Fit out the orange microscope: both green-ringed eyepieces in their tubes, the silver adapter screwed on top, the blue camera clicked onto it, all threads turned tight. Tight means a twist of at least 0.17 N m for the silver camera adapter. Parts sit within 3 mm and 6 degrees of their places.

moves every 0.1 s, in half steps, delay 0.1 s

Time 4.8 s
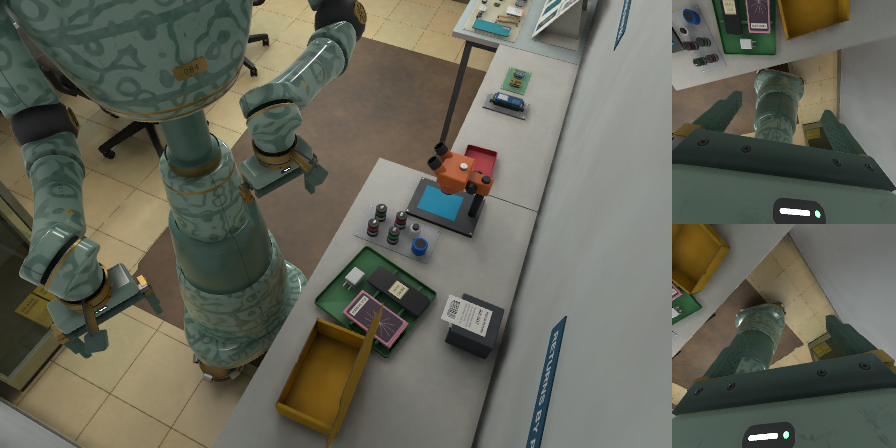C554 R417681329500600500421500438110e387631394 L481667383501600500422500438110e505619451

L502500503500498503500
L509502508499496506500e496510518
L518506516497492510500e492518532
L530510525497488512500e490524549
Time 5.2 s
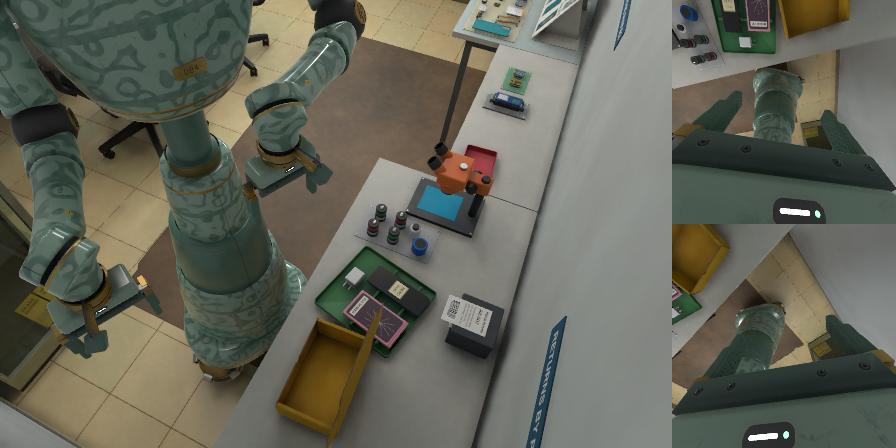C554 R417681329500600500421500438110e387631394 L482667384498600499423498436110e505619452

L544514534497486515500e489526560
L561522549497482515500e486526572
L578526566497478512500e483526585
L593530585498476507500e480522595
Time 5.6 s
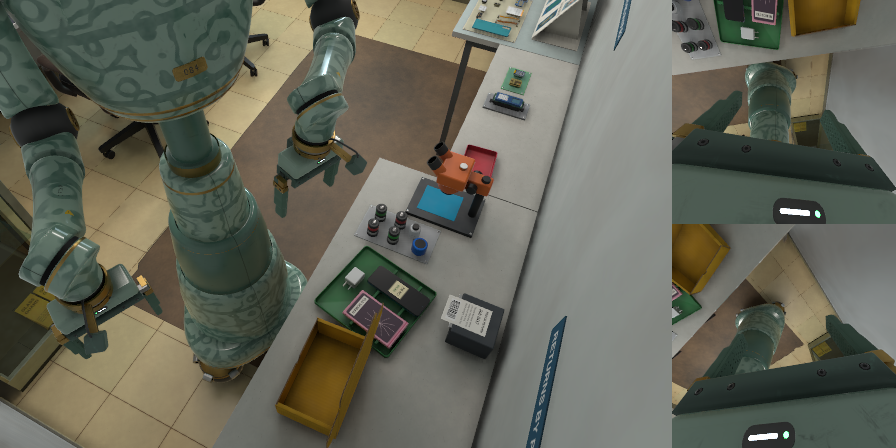C554 R417681329500600500421500438110e387631394 L492671392487599496432488428110e503624464

L602530603498474501500e480516600
L609528623500474497500e478508604
L612524636504476492500e477502600
L606516641507480489500e479494593
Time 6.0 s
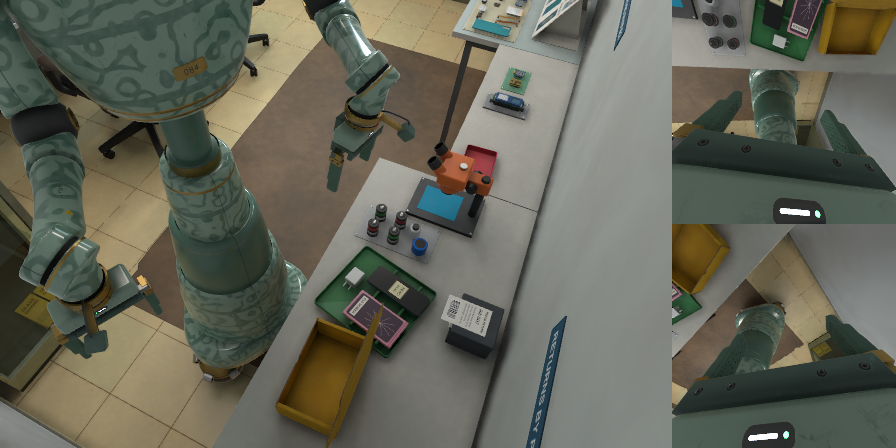C554 R417681329500600500421500438110e387631394 L514677414486599492446486417110e498628485

L597508640509482485500e481490586
L584500630509486485500e484486574
L567494610510490487500e487486558
L550492586509492488500e491488543
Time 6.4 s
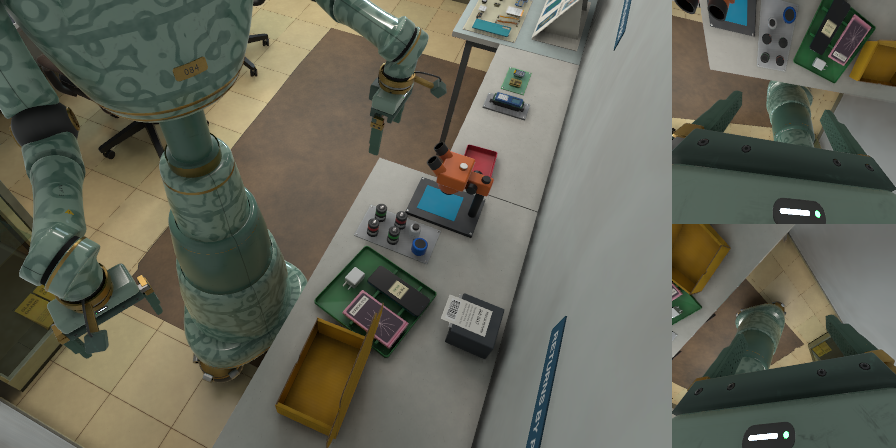C554 R417681329500600500421500438110e387631394 L533678443496600496456495411110e494626503

L531494555507496492500e493492526
L514496524
L504498505502500499500
hold
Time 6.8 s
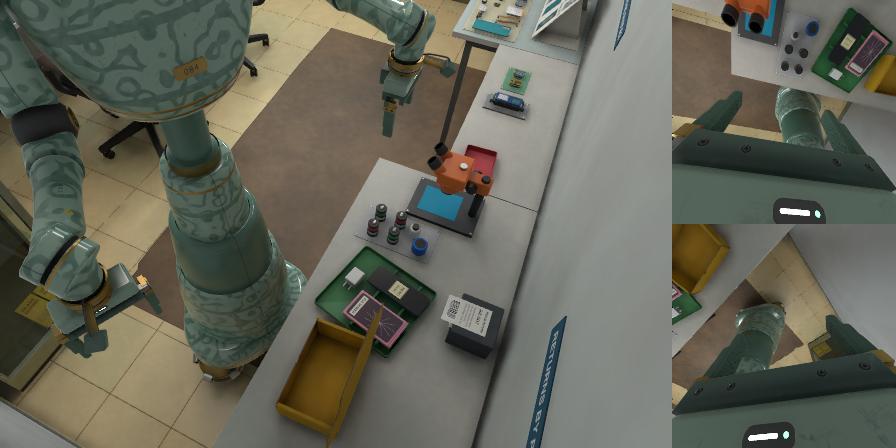C554 R417681329500600500421500438110e387631394 L539677453500600500458500409110e493624510

hold
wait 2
R500500500
R500506500 L500506500
R500514500e500514500 L500514500e510508510
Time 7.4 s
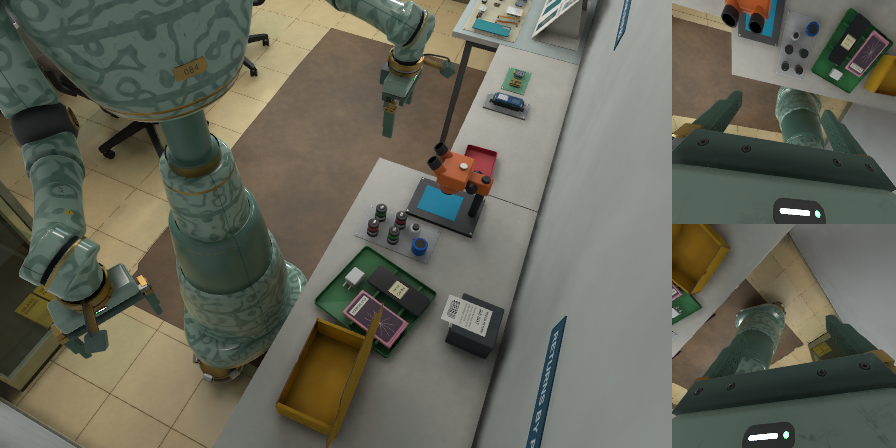C554 R417681329500600500421500438110e387631394 L539677452501600500458500409110e493624510

R500524500e499528498 L498524501e517516515
R498534501e497540500 L498534501e517528515
R500542500e500542500 L500542500e516532510
R500550500e504544502 L500550500e515534509
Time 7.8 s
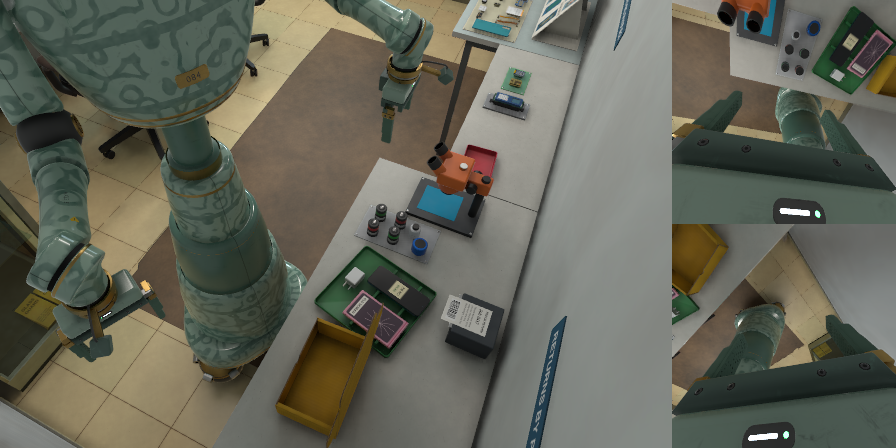C554 R417686329500600500421500438110e387636394 L538682452501600500458500409110e495627512

R500554500e505544503 L500554500e512534509
R500550500e501544502 L500550500e511536507
R500542500e500542500 L500542500e511536507
R498540501e500542500 L500540500e511536507
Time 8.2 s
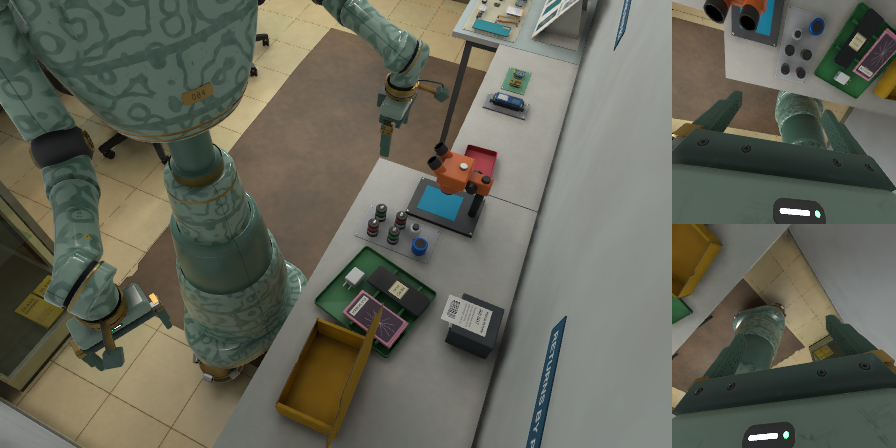C554 R417697329500600500421500438110e388645394 L539693452501600500458500409110e498634513

R498538501e500542500 L498538501e509534505
R500542500e500542500 L498542501e509534505
R500540500e499542498 L500540500e509534505
R500544500e500544500 L500542500e511536504
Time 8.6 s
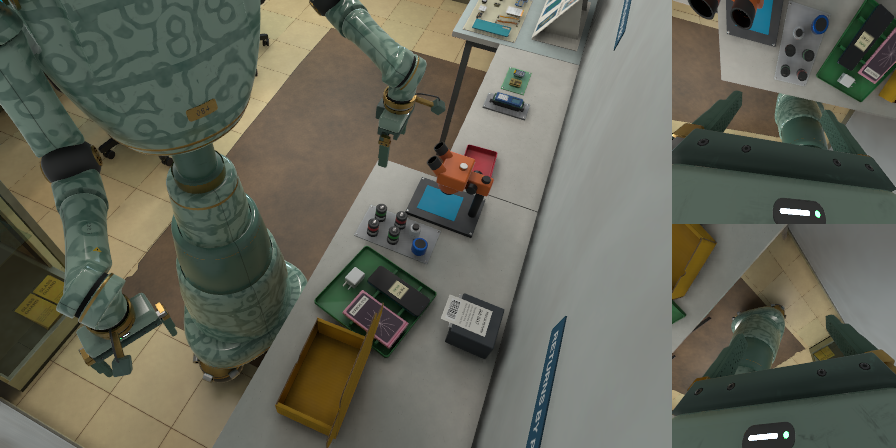C554 R417706329500600500421500438110e388654395 L538702452501600500458500409110e500642515

R500540500e500544500 L500540500e511536504
R500542500e500544500 L500542500e511534504
R500540500e499544498 L500540500e511534504
R498542501e500544500 L500542500e511534504
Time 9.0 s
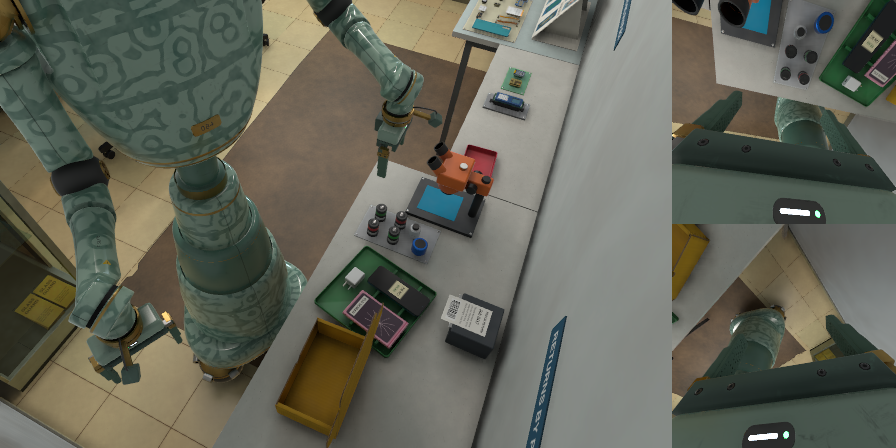C554 R417715329500600500421500438110e388663395 L538711452501600500458500409110e502649516

R497542500e500544500 L500542500e511534504
R500544500e500544500 L498542501e511534504
R500542500e499544498 L498540501e512534506
R500542500e500544500 L500542500e514534504
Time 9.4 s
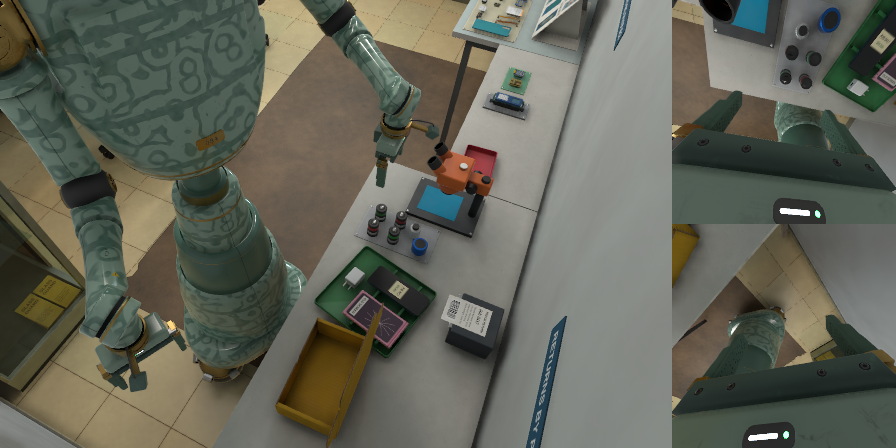C554 R417724329500600500421500438110e388672395 L538720452501600500458500409110e504656517

R498542501e500544500 L500542500e515532503
R500542500e502542499 L500542500e515530503
R500540500e502544499 L500540500e517528505
R500538500e499544498 L500538500e519526505
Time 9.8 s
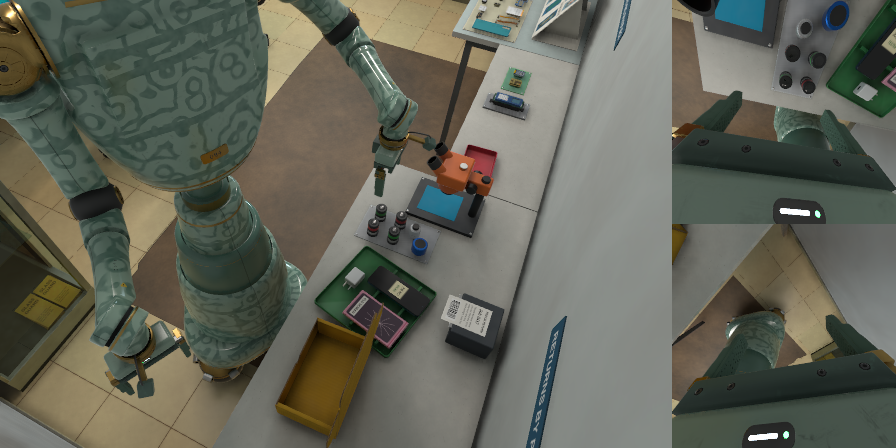C554 R417733329500600500421500438110e388682395 L538729452501600500458500409110e507663518

R500534500e496544498 L500534500e522524505
R500528500e495542497 L500528500e523518507
R500518500e498528497 L500516500e523504507
Le518494504
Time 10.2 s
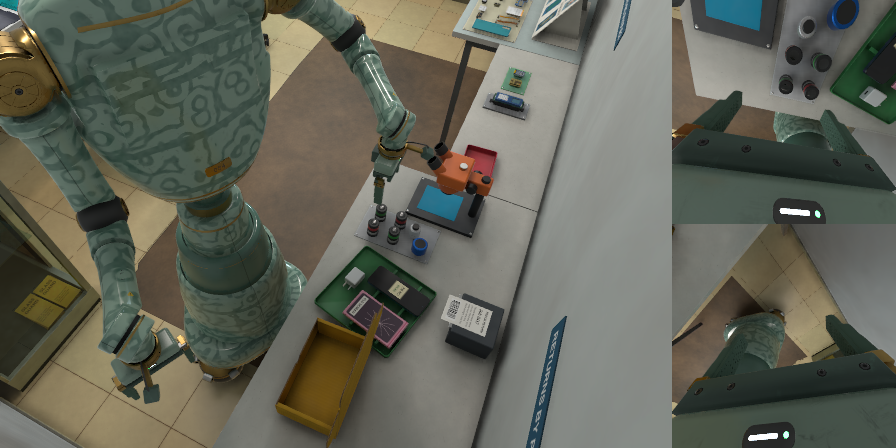C554 R417740329500600500421500438110e387691394 L539736452501600500458500409110e511668519

hold
hold
hold
R500500500 L500502500
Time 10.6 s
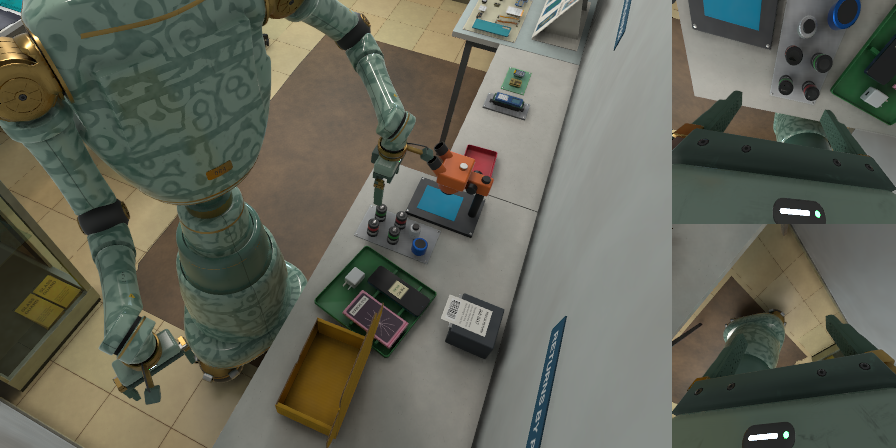C554 R417741329500600500421500438110e387692394 L539737452501600500458500409110e514667520

L500504500500500500460
L497520500500500500460
L496538498500500500460
L495552497500500500474
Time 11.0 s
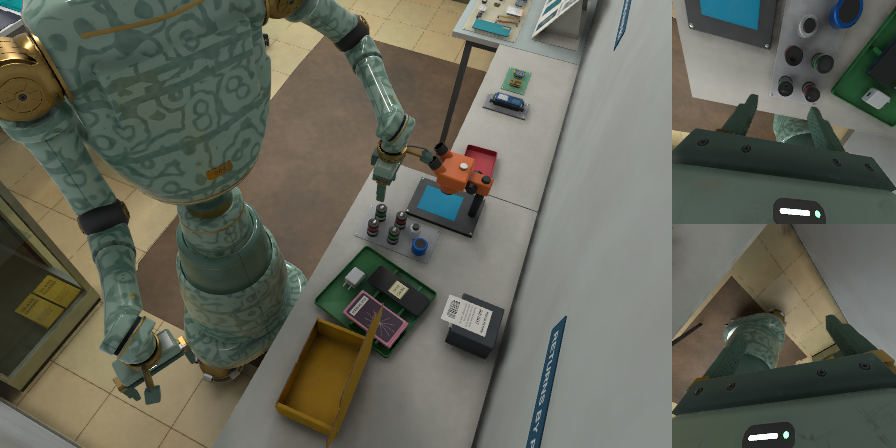C554 R417741329500600500421500438110e387692394 L538740452501600500458500409058e513668519

L495558497
L496560498
L497556500
L497548500
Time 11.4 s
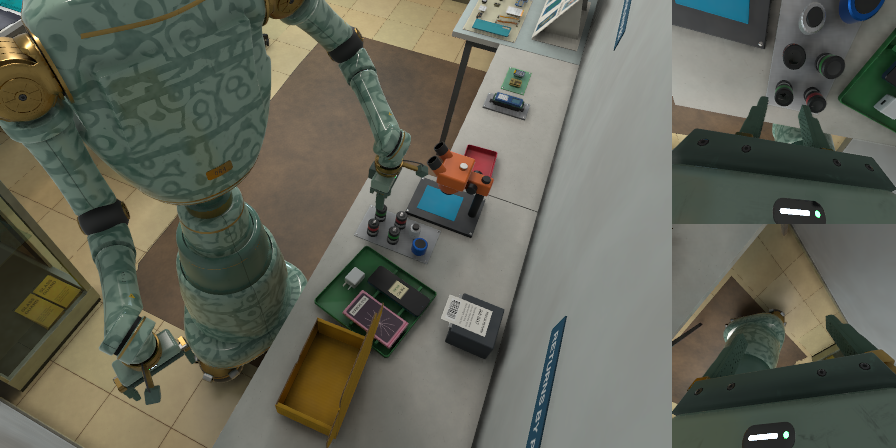C554 R417741329500600500421500438110e387692394 L538752452500600500458500409044e509673515

L500538500
L500534500
L498532501
L500526500
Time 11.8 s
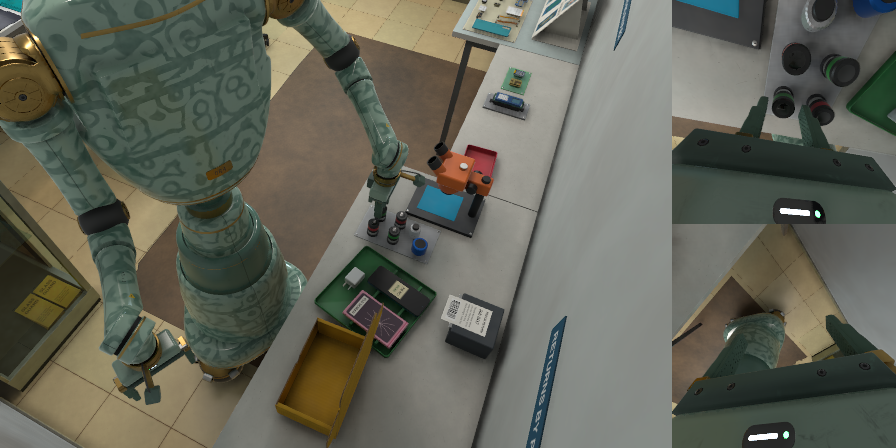C554 R417741329500600500421500438110e387692394 L537760451500600500458500409044e507677512

L500518500
L500510500
hold
hold
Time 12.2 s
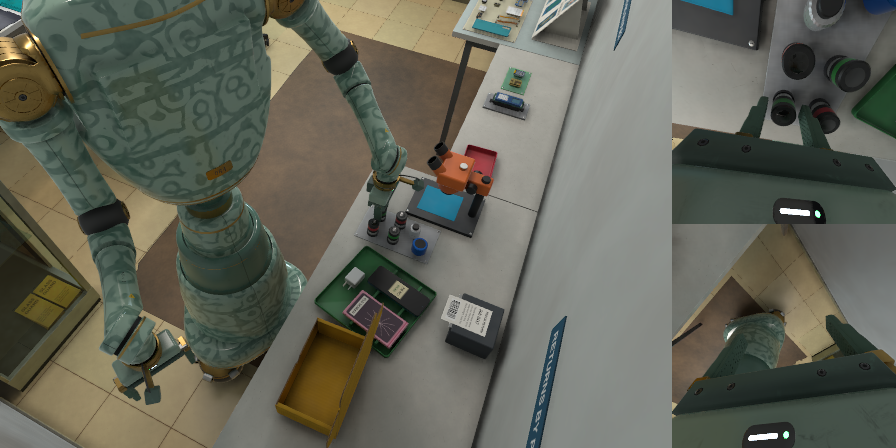C554 R417741329500600500421500438110e387692394 L538764452501600500458500409044e506678510

L498498501500500500460
L498498501500500500460
L500500500500500500460
L500500500500500500490
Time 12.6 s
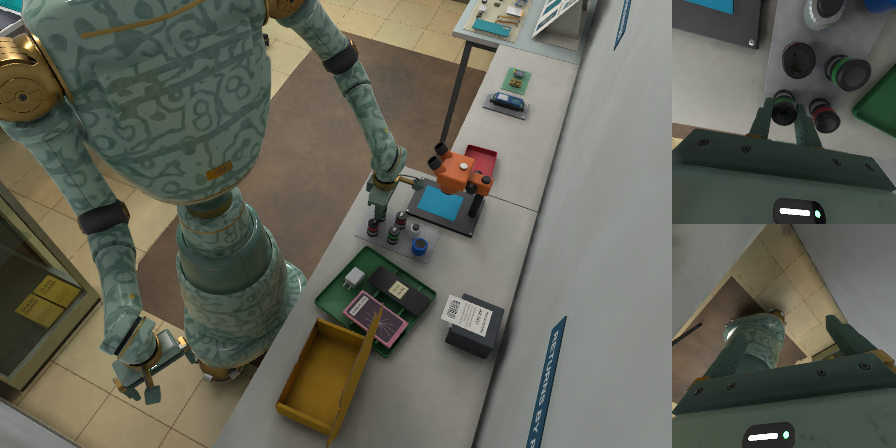C554 R417741329500600500421500438110e387692394 L537764452501600500458500409029e506678510

L500500500500500500490
L500500500500500500490
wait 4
L500476500
L501452502499500498500
L507430505497500492500
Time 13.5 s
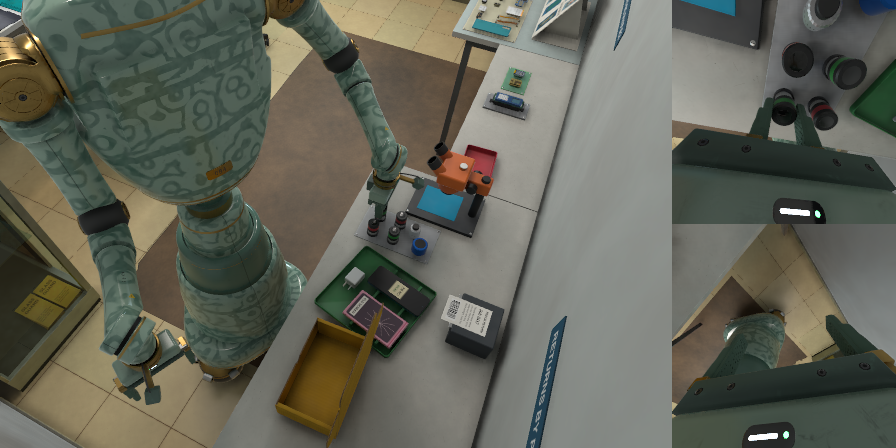C554 R417741329500600500421500438110e387692394 L538761452501600500458500409029e507677511

L511418511492500483500
L521414524489500476500
L528420536485500471500
L535422544485500468500e481440576
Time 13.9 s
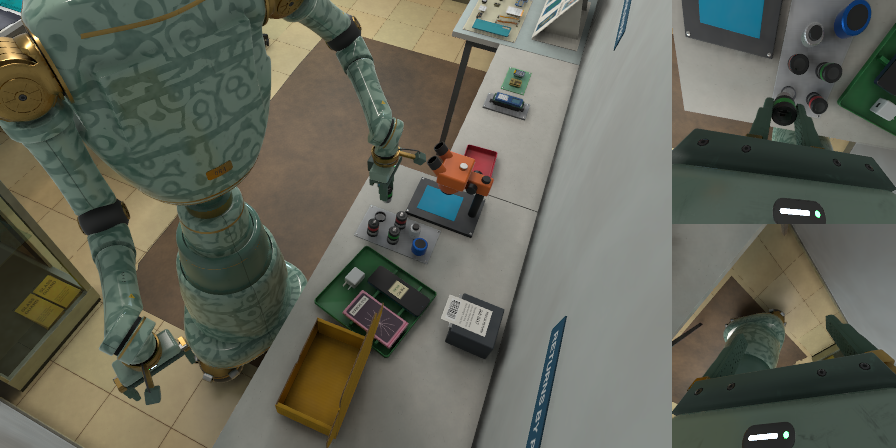C554 R417741329500600500421500438110e387692394 L541744455514599493458500409029e508669522

L537426547485500468500
L541428549484500467500
L542430551484500467500
L548432554486500466500
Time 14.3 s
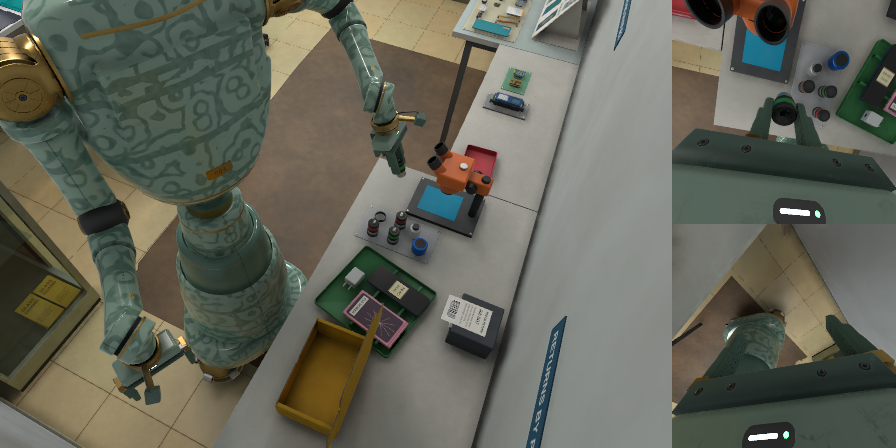C554 R417741329500600500421500438110e387692394 L548729465536592482458499409029e503656537

L551434554486500466500
L554440552485500468500e432474533
L556448548486500470500e429494520
L552472533489500473500
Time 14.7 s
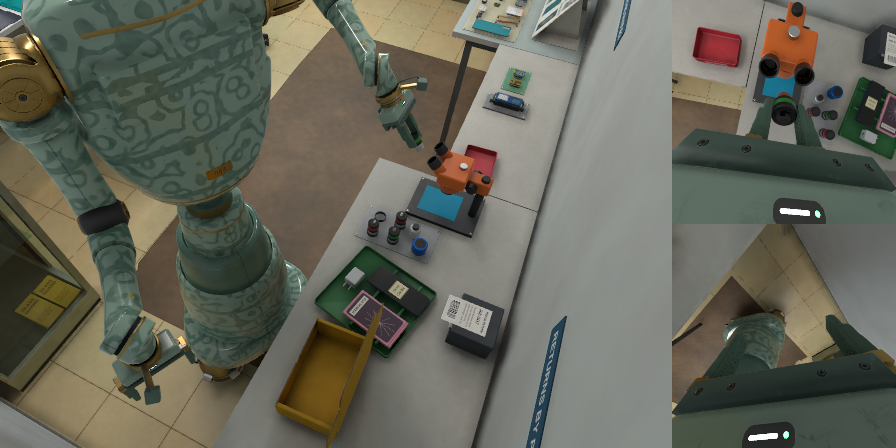C554 R417741329500600500421500438110e387692394 L559716476555579473457499410029e491647546

L542494515491498479500
L525504503
hold
hold
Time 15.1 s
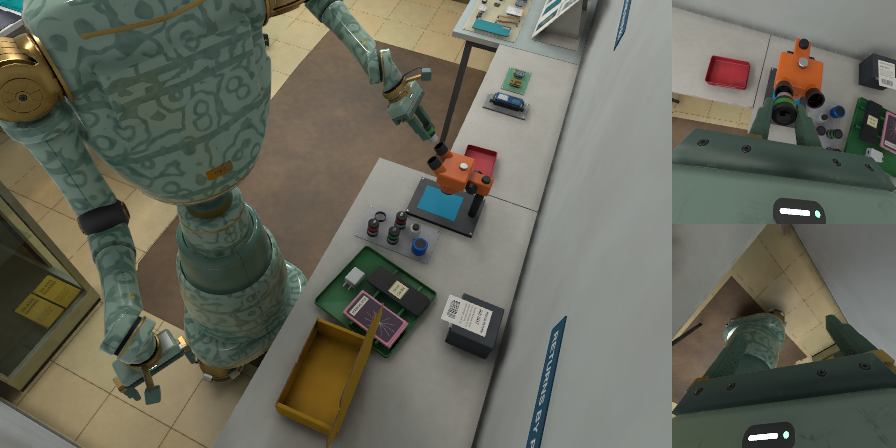C554 R417741329500600500421500438110e387692394 L566714479564571470458499409029e484651546

hold
hold
L512510496
L521518491500502497500
L521518491
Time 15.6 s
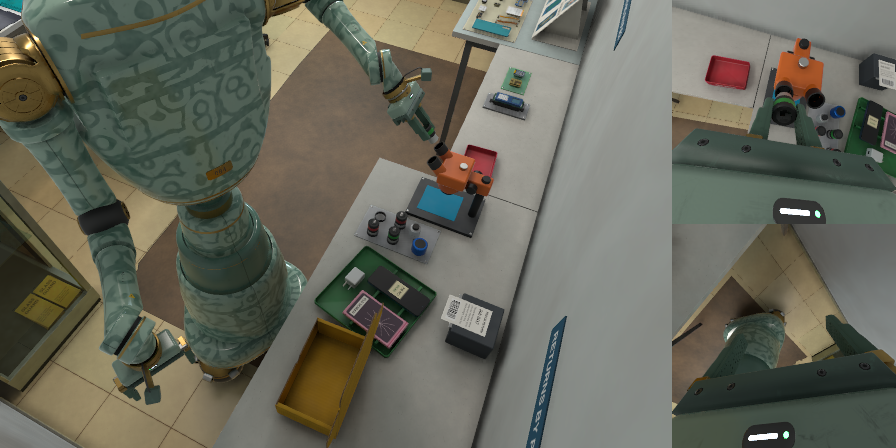C554 R417741329500600500421500438110e387692394 L567715479564571470458499409029e485651545

L515516493500500500500
L512514493
L513514494
L513512494
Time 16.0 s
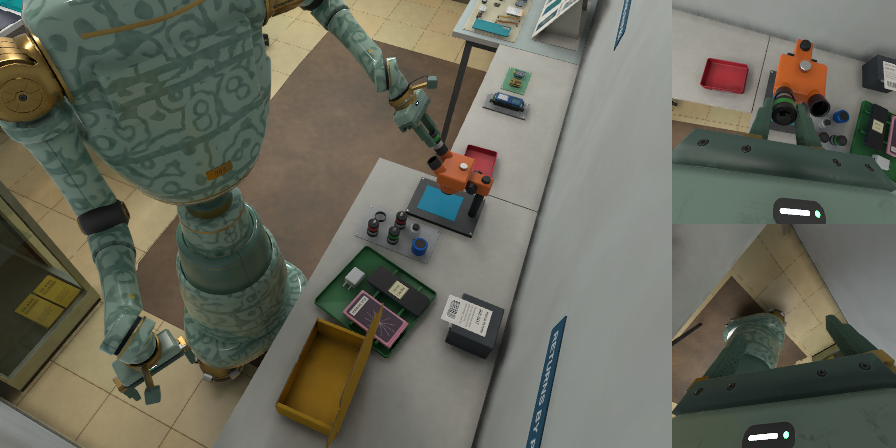C554 R417741329500600500421500438110e387692394 L571719477564570470458500409029e488655543

L512512496
hold
L503504498
hold
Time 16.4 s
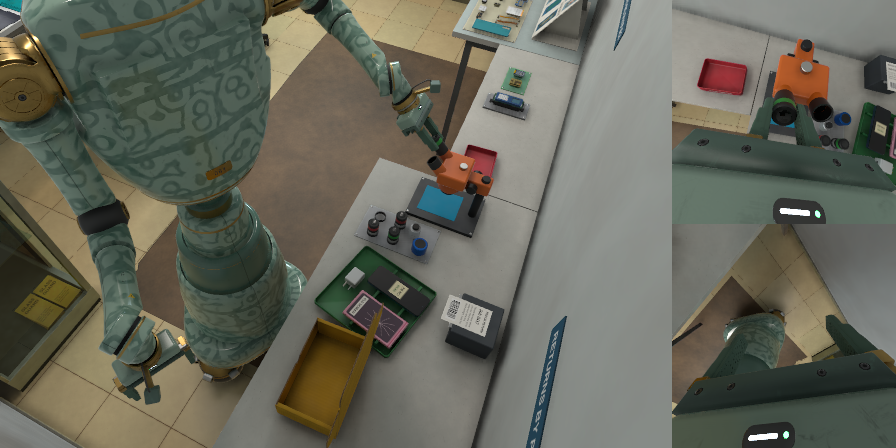C554 R417741329500600500421500438110e387692394 L573721476564570470458500409029e490656542

hold
L504504499500500500511
hold
hold
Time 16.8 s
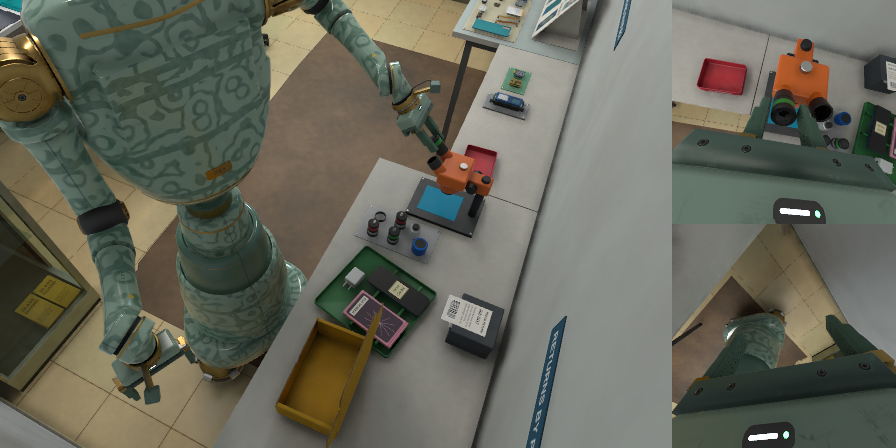C554 R417741329500600500421500438110e387692394 L573721476564570470458500409040e490656542

hold
hold
hold
hold
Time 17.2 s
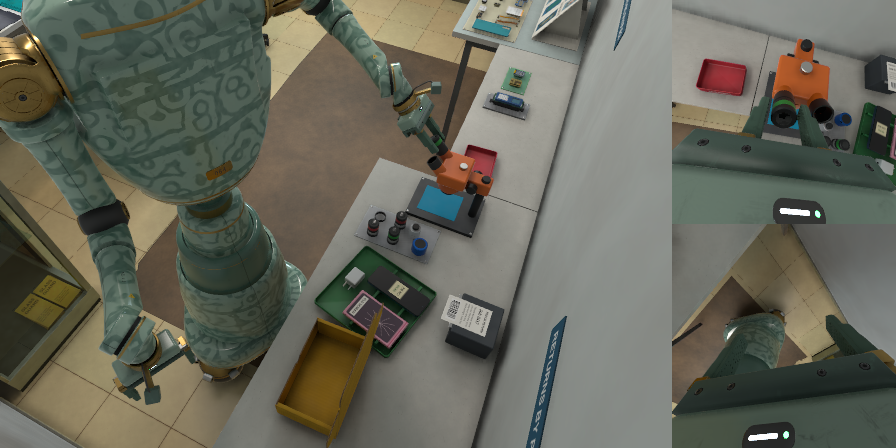C554 R417741329500600500421500438110e387692394 L573721476564570469458500409040e491656541

L483482508
L466466512501500502500
L442468497506500511500
L428482473510500523503
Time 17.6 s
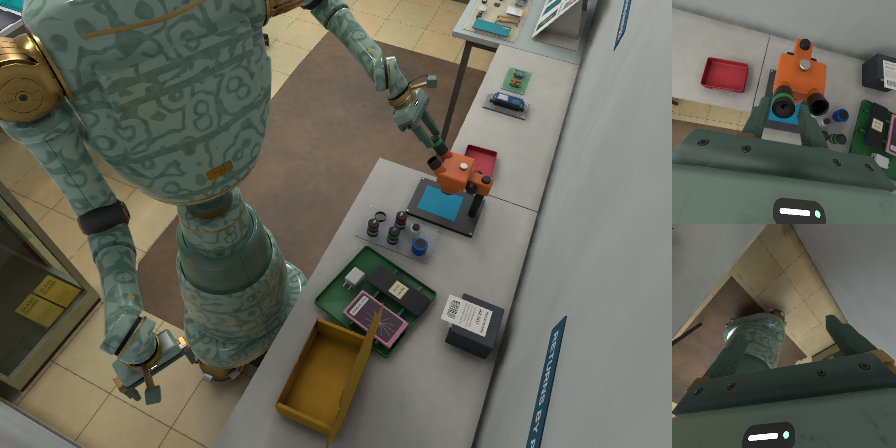C554 R417741329500600500421500438110e387692394 L568717477563571470458500409040e488654544

L430508443512500529500e539506487
L441532425515500532500
L453546418515500532500
L460552417515500532500
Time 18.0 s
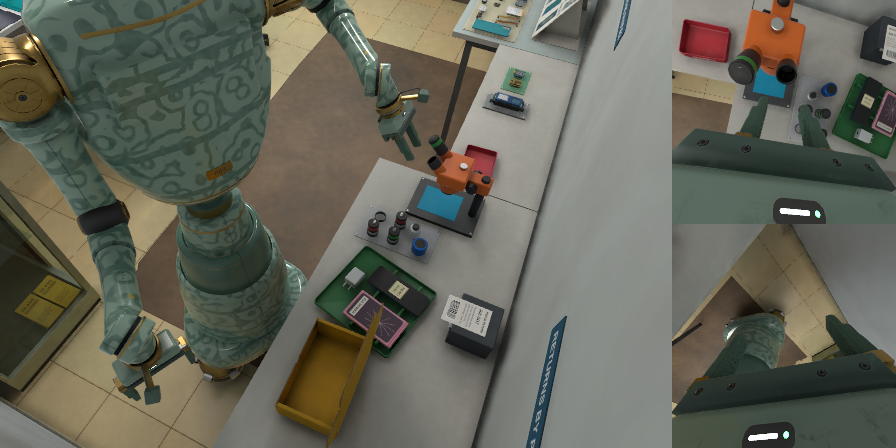C554 R417741329500600500421500438110e387692394 L555720465548585477458500409043e494655541

L466560418515500532500
L471564421515500532500
L476568422515502532500
L482570425515502532500
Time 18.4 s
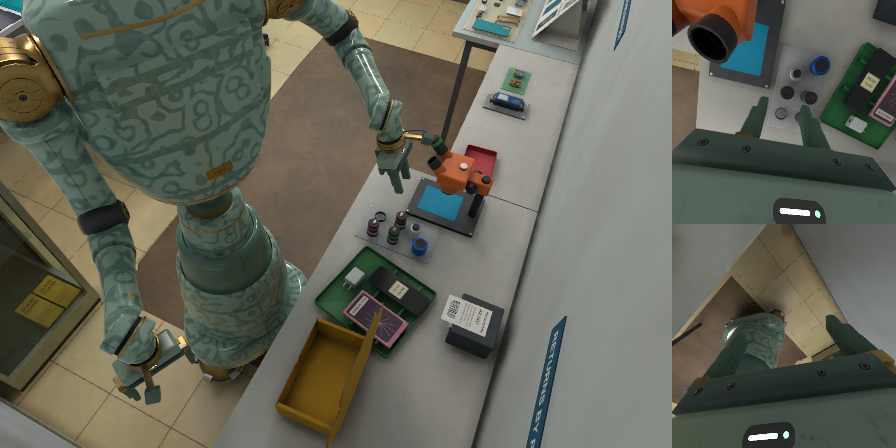C554 R417741329500600500421500438110e387692394 L548733448527595488458500409043e507668525

L487570432514500530500
L490568442512500529500
L491558459509500524500
L495544478505500516500
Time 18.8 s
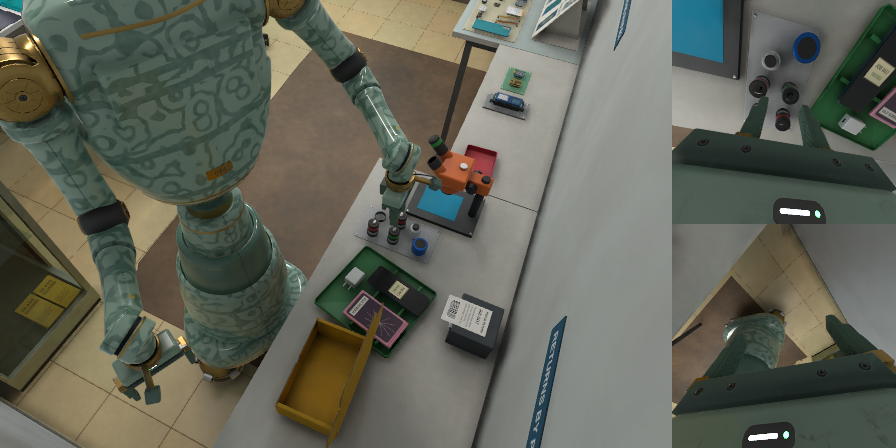C554 R417741329500600500421500438110e387692394 L546748434506600497457500410043e512679503

L497524492503500508500
L499508498
L500500500500500500500
hold
hold
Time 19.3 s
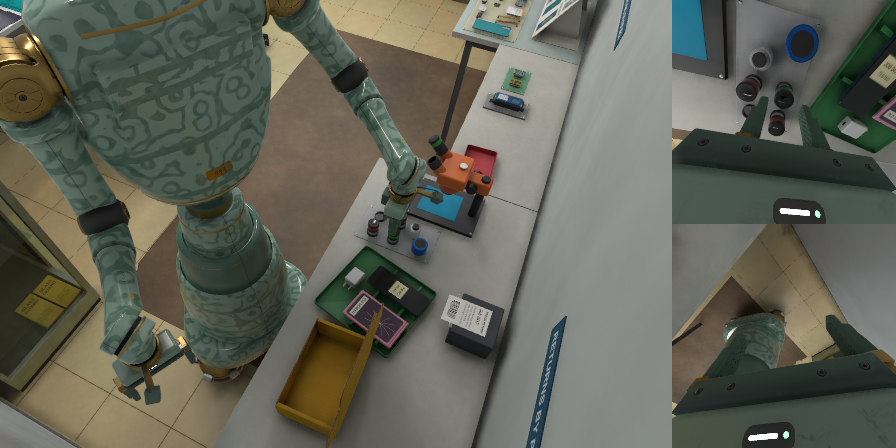C554 R417741329500600500421500438110e387692394 L545753432501600500457500410043e512681496

L501518502
L500538503
L498542501
L498538501
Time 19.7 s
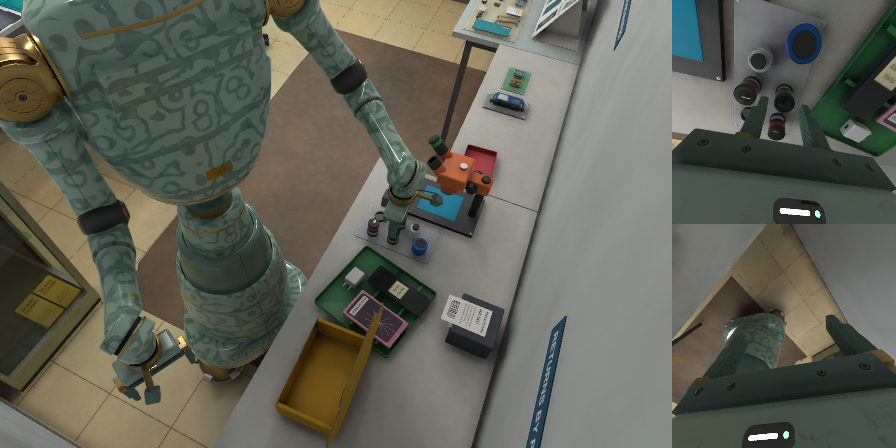C554 R417741329500600500421500438110e387692394 L545757433501600500457500410043e512682494

L500528500
L500520500
hold
L498502501
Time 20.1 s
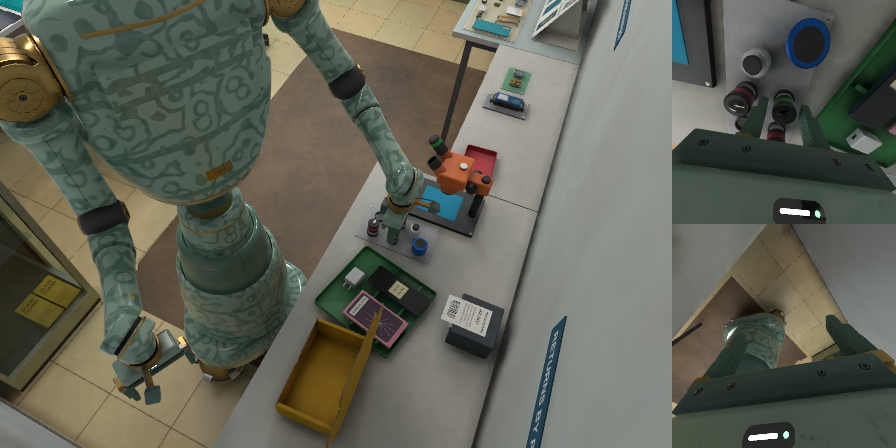C554 R417741329500600500421500438110e387692394 L545763432501600500457500410043e511683492

hold
L500500500500500500460
L500500500500500500460
L500500500500500500460
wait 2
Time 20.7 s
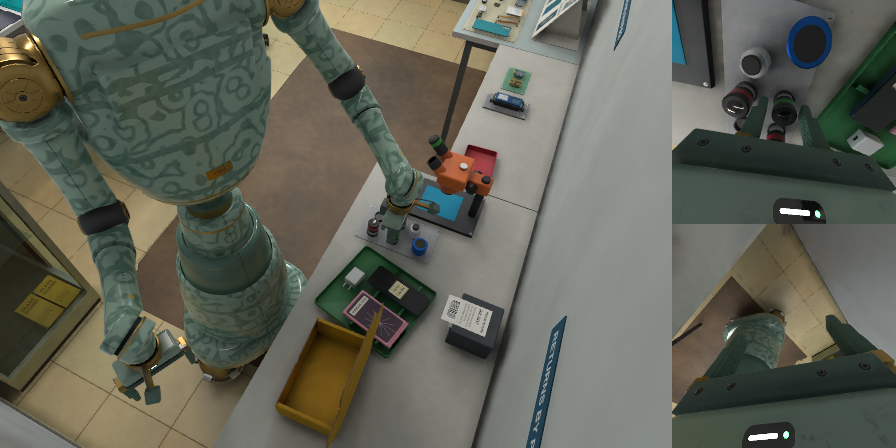C554 R417741329500600500421500438110e387692394 L545764432501600499457500410043e510683492

hold
L500498500500500500469
hold
hold
hold
